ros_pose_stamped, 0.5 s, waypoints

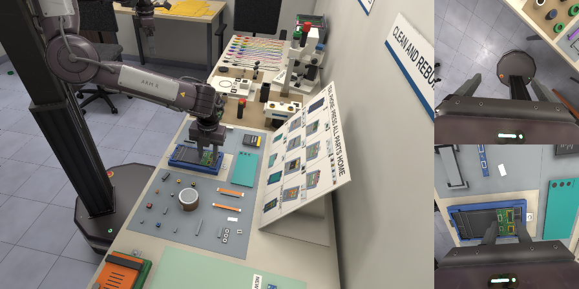R 370 -342 40, 0 0 -100, 85 -53 0, 38. L 268 148 237, 0 0 -100, 0 -100 0, 110. Base. Camera 200 -932 652, 24 70 -68, 95 -31 2
right_pose: {position: {x: 0.3702, y: -0.3420, z: 0.0400}, orientation: {x: -0.875, y: -0.485, z: 0.000, w: 0.001}}
right_gripper: {position: 0.0383}
left_pose: {position: {x: 0.2682, y: 0.1485, z: 0.2366}, orientation: {x: -1.000, y: 0.000, z: 0.001, w: 0.000}}
left_gripper: {position: 0.1100}
base: {forward: 0.0000, left: 0.0000, turn_left: 0.000}

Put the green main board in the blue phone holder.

right_pose: {position: {x: 0.3702, y: -0.3420, z: 0.0400}, orientation: {x: -0.878, y: -0.479, z: 0.001, w: 0.000}}
right_gripper: {position: 0.0003}
left_pose: {position: {x: 0.2684, y: 0.1481, z: 0.2366}, orientation: {x: -1.000, y: 0.000, z: 0.000, w: 0.000}}
base: {forward: 0.0001, left: -0.0005, turn_left: 0.001}
